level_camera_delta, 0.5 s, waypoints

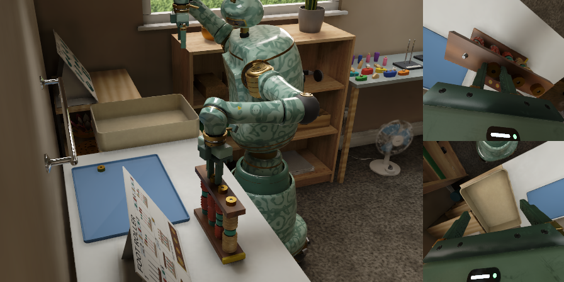R -118 522 1848, -1 100 0, 16 0 -99, 110. L 15 735 1148, 0 100 0, 59 0 -81, 28. Base. Camera 933, 0 47 88, 100 -1 0

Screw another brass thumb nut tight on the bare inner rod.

R500500500 L500500500500619500472 B500500500
